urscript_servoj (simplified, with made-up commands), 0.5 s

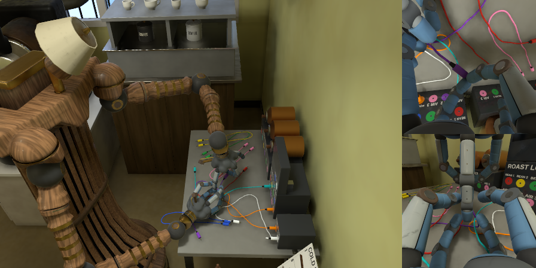R joints 60 30 -107 103 -59 16 -137, 605 165 96, 38 92 6, 67 -23 -70, 48, tips 0 -33 179, 37 0 179, 0 34 179, -34 0 179. L joints 48 84 -98 114 69 -96 42, 644 259 126, 11 26 -96, -91 41 0, 0, tips 0 8 162, 114 0 177, 0 -8 162, -115 0 177. Torso joints 351. Base. Camera 921 -841 1328, -27 72 -64, 95 32 -5
right: servoj([1.0479, 0.5312, -1.8741, 1.8050, -1.0282, 0.2831, -2.3829])
right: rq_move(193)
right: set_thumb([0.000, -0.033, 0.179])
right: set_index([0.037, 0.000, 0.179])
right: set_middle([0.000, 0.034, 0.179])
right: set_ring([-0.034, 0.000, 0.179])
left: servoj([0.8447, 1.4741, -1.7063, 1.9945, 1.2117, -1.6829, 0.7412])
left: rq_move(255)
left: set_thumb([0.000, 0.008, 0.162])
left: set_index([0.114, 0.000, 0.177])
left: set_middle([0.000, -0.008, 0.162])
left: set_ring([-0.115, 0.000, 0.177])
set_torso([0.351])
set_base([0.000, 0.000, 0.0000])

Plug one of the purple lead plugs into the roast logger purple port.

right: servoj([0.8070, 0.5164, -1.6935, 1.7301, -1.0407, 0.2343, -2.3589])
right: rq_move(221)
right: set_thumb([0.000, -0.021, 0.179])
right: set_index([0.026, 0.000, 0.179])
right: set_middle([0.000, 0.023, 0.179])
right: set_ring([-0.023, 0.000, 0.179])
left: servoj([0.8452, 1.4741, -1.7062, 1.9953, 1.2118, -1.6828, 0.7412])
left: set_thumb([0.000, -0.002, 0.153])
left: set_middle([0.000, 0.009, 0.146])
set_base([0.000, 0.000, 0.0001])
